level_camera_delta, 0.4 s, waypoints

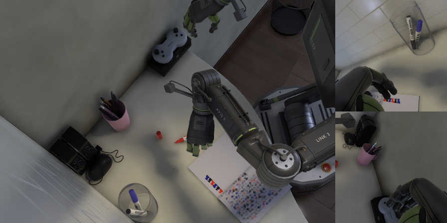R 13 973 683, 0 100 0, -99 0 -12, 36, tips 15 21 124, 21 72 126, 4 72 125, -12 73 122, -27 75 110. L -22 1117 375, 0 100 -4, 21 4 98, 36, tips 15 -22 125, 23 -72 126, 6 -72 125, -10 -40 66, -21 -39 60. Camera 1259, -9 91 39, 100 10 0

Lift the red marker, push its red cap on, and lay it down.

R500500500500500500501t500500500i500500499m500500500r500500500 L490553550499444500501t500500500i500500500m500500500r500500499l501500499
